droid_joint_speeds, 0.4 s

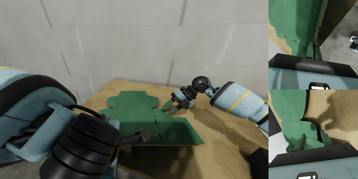R joints 114 41 -74 72 -66 77 -154, 634 -191 827, 0 64 -77, 1 -77 -64, 50. L joints 152 23 -100 135 81 -83 23, 409 62 883, 47 0 -88, -88 0 -47, 2. Torso joints 273. Base. Camera 244 0 1197, 86 0 -52, 0 -100 0

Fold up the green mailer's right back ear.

[-0.03, -0.11, -0.02, 0.04, -0.06, -0.10, 0.11, 0.54, -0.11, 0.07, 0.01, -0.19, 0.19, 0.08, -0.27, 1.00, 0.000, 0.000, 0.000, 0.000]
